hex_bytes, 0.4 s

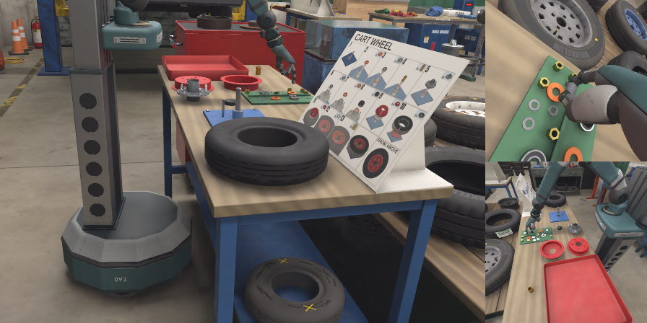R 165 388 1802, -21 98 -1, 98 21 5, 0, tips 33 78 94, 29 110 121, 5 40 64. Base. Camera 1261, 2 39 92, 100 -5 0

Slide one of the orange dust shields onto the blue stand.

80885C98A800800800FFF800800800800800800800800800800800800
